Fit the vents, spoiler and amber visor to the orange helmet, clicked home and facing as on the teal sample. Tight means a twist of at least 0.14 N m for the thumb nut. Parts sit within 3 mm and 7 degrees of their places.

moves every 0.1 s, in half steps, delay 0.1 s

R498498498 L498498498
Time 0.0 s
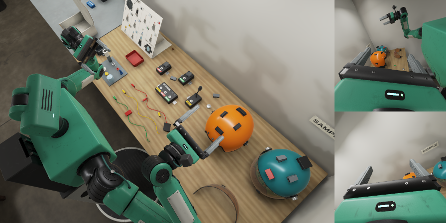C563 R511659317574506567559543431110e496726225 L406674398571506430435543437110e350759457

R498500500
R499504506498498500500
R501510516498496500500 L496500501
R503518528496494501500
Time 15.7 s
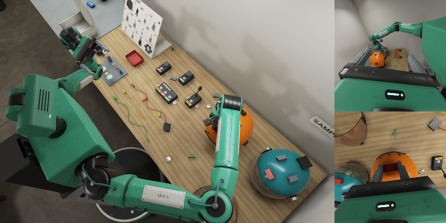C563 R526743340485598488439500579042e513688257 L404674397571506430435543438110e350759457

R502530502e500508498
R500516500
R498506498
R495496497
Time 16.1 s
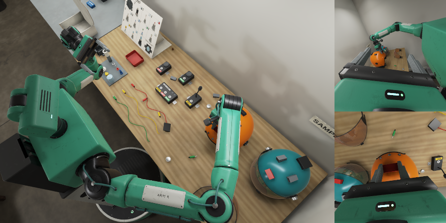C563 R526743340484598488439500579042e512688257 L405674398571506430435543437110e350759457

hold
R496494499
hold
hold
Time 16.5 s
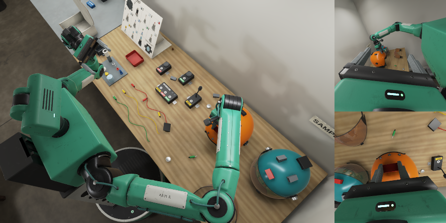C563 R526743340484598488439500579042e512687256 L406674398571507430435543437110e350759458

R496496499500498500513
R498496500
R498492500
R498486498
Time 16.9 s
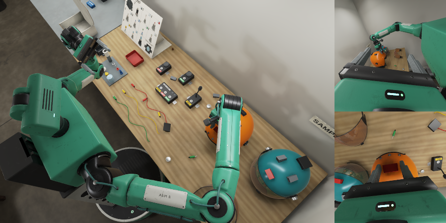C563 R526742340484598488438500579055e512687256 L405674398571507430435543437110e350759458

R495474497
R495464495
R493450493
R491444494
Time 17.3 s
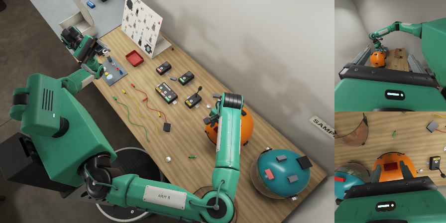C563 R526738339484598488438500578055e512686256 L406674398571507430435543437110e350759458

R491450496
R495462497
R498478498
R498492498
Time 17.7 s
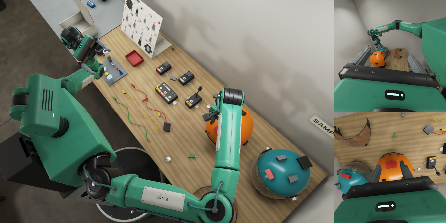C563 R525728338485598488438500578055e511683255 L405674398571506430435543437110e350759458

hold
hold
R496490501500508502500
R493482503503516504500e498488502
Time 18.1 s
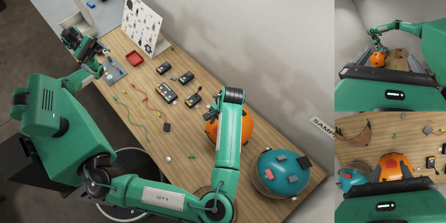C563 R525727338484598488438500579055e511682255 L406674398571506430435543437110e350759458

R490474512503526506500
R487470519504538509500
R486474533504550511500
R488482547504556511503
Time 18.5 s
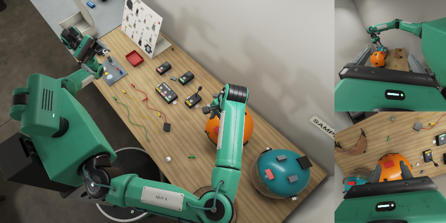C563 R523721341477597495458495591055e511680255 L405674398571506430435543437110e350759458

R491496561502558512500
R493512571502558512503e507500537
R495532580500560510500
R498544586500560508504
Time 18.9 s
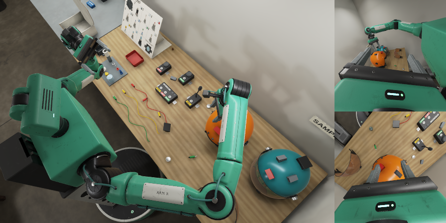C563 R522722355469595508501491600061e512680261 L406674398571507430435543437110e350759458

R503556591500558508500
R507564592497558507505
R509570592497558507500
R509574592497556505504e503518569
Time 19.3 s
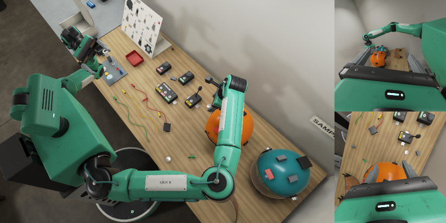C563 R523735375469593520543495590070e514684273 L406674398571507430435543437110e350759458

R513578589496554503500
R514580587496554501503
R517586582496554501500
R519586580496554501503
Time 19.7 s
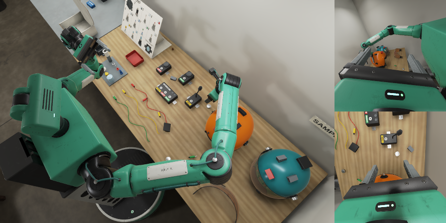C563 R526751394476593528575500566077e515688288 L405674398571506430435543437110e350759458

R522588575496554501500
R524588573496556499500
R527590568495558497500
R528588562497558494500
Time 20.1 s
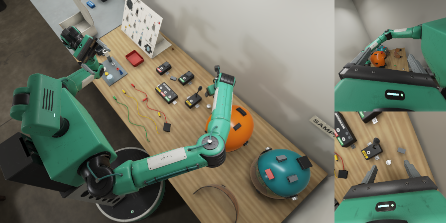C563 R531770411487594532595503530080e512696304 L405674398571507430435543437110e350759458

R528580550497552494500
R523566538497544494500e471530573
R519544525497534496500
R511528514499522496500
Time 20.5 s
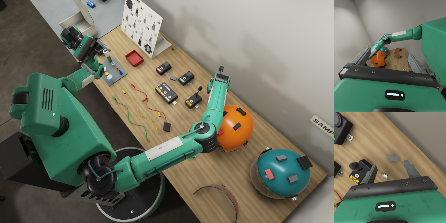C563 R537786421500595531600501495080e507703319 L405674398571506430435543437110e350759457

R507514503500510498500
hold
hold
hold
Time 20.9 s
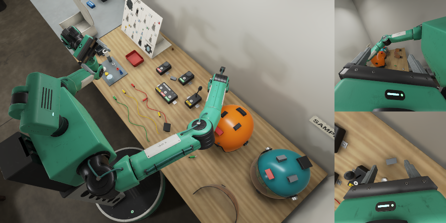C563 R538789422503595531599501488080e505705323 L405674398571506430435543437110e349759457

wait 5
R499498496
hold
hold
hold
R500506498500500500497
R500514500500500500491
R500526502
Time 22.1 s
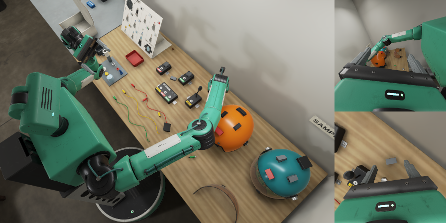C563 R538790422503595531599500488077e505705323 L405674398571506430435543437110e349759457

R501534504500500500495
R501540504
R501540506
R501536504
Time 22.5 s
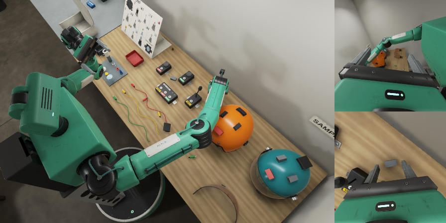C563 R539797424503595531599501488066e503711326 L405674398571506430435543437110e349759457

R498526502
R498516500
R500508500
hold
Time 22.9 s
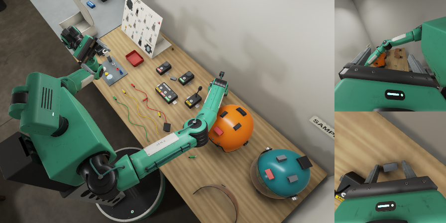C563 R539803425503595531599501488066e500716329 L405674398571506430435543437110e349759457

hold
R497500496502500500460
R497500496502500500460
R497500496500500500460
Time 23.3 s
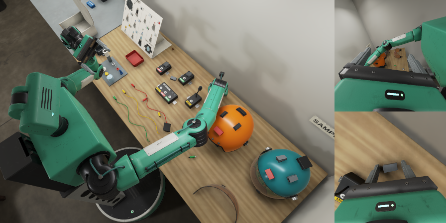C563 R539804425504595531599500488053e500717329 L405674398571506430435543437110e349759457

R498500498500500500490
R498500498500500500490
R497500496500500500490
hold
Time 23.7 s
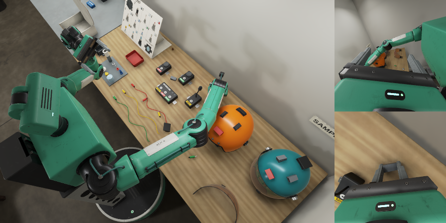C563 R539804425504595531599500488038e500717329 L405674398571506430435543437110e349759457

hold
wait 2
R499492496
R499482496
R500462498500496500500
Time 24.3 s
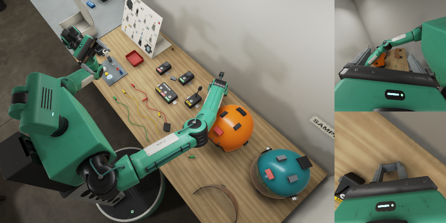C563 R539804425504595531599500488038e500716329 L405674398571506430435543437110e349759457

R500444498502492500500
R501422494502486502500
R502408487505480503500
R504396479505476503500
